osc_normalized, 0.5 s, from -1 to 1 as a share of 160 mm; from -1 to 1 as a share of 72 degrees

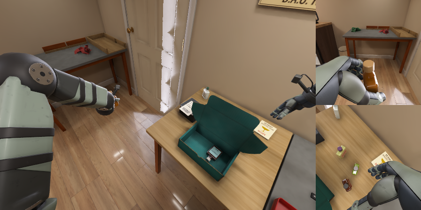R 548 -437 247, -34 52 -78, 70 -41 -58, 81, tips 13 -11 103, 17 88 105, 4 89 105, -11 90 102. L 634 316 188, 73 -20 -65, -27 -96 -1, 50, tips 13 -8 104, 18 -69 105, 3 -71 105, -10 -71 102. Base. Head 7 45. Camera 137 9 663, 70 9 -71, 12 -99 0

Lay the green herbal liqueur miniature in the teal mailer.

[0.179, -0.148, -0.641, 0.209, -0.351, 0.088, -1.00, 0.000, 0.000, 0.000, 0.000, 0.000, 0.000, 0.000, 0.000, 0.000, 0.000, 0.000, 0.000, 0.000, -0.004, 0.001, 0.000, 0.000, 0.000, 0.14, 0.000, 0.000, 0.000, 0.000, 0.000, 0.000, 0.000, 0.000, 0.000, 0.000, 0.000, 0.000, 0.000, 0.000, 0.000, 0.000, 0.000]
